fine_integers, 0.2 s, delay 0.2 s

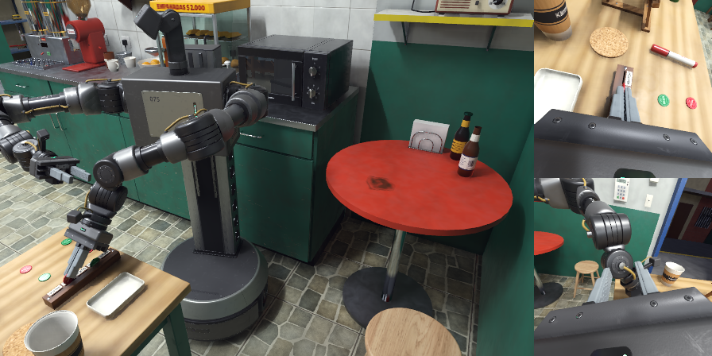R 508 -119 1023, 34 94 -8, 88 -29 37, 41. L 671 -78 849, 70 -24 -67, -32 -95 1, 1. Base. Camera 1211 533 1492, -84 -17 -51, -19 98 -2
50803,-11858,102277,-13702,-14128,-16633,4140,67086,-7798,84941,27147,-4471,12042,124,0,0,0

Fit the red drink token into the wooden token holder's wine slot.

50810,-11851,102270,-13696,-14125,-16644,4140,67048,-7733,84520,27162,-4469,12036,13,2,0,0
